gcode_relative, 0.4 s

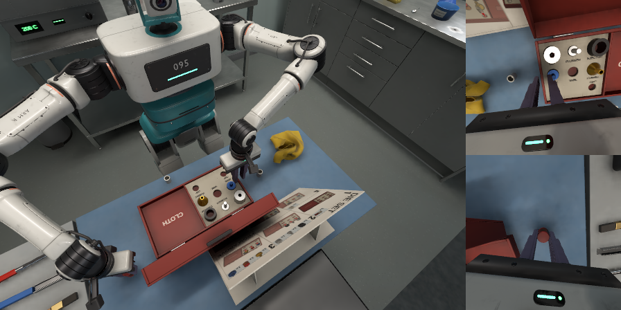R 469 -421 28, 0 0 -100, -40 -92 0, 28. L 410 40 69, 0 0 -100, -5 -100 0, 22. Base. Camera 697 -199 783, -45 32 -83, 56 83 2

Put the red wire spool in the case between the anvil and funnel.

T1 G91 G1 X-0.1 Y0.1 Z20.8 A0.0 B0.0 C0.0 S0.0
T2 G91 G1 X9.7 Y81.7 Z-2.0 A0.0 B0.0 C0.0 S48.7
